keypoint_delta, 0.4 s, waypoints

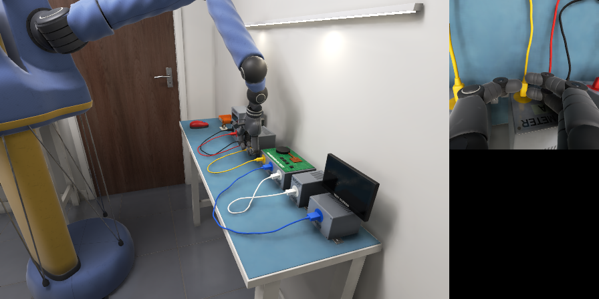R 100 450 971, -8 97 23, -32 -24 91, 5, tips 0 -15 158, 15 10 160, -15 15 160. Base. Camera 491, 0 42 91, 100 0 0

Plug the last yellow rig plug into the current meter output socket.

R509500503500498504503501495t500511494i500491495m500490495 B500500500
